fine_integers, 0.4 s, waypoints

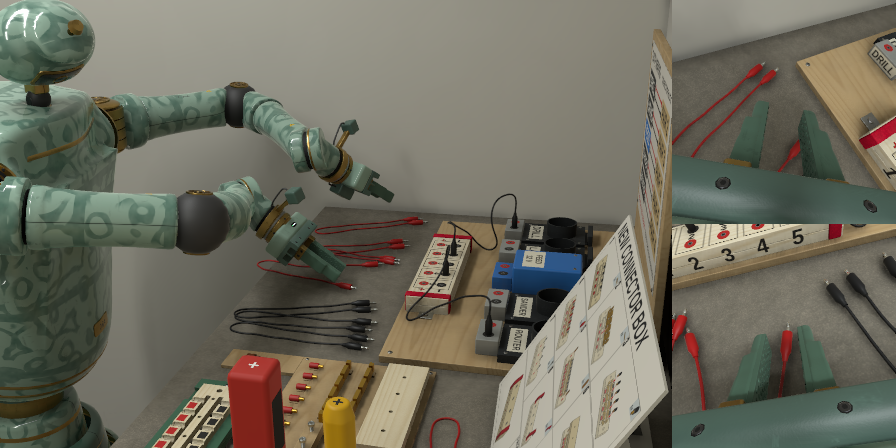R 554 117 36, 81 -14 -57, -17 -99 0, 25. L 623 352 102, 60 55 -58, 67 -74 -1, 28. Base. Camera 720 -1242 625, -11 93 -34, 99 11 -3
55390,11711,3599,27041,-2246,14144,2524,62326,35206,10180,-23608,-9069,-12107,2822,0,0,0

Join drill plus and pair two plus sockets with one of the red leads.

56341,11548,1504,27117,-2148,14177,2524,62324,35142,10168,-23612,-9067,-12104,2822,-26,-24,0
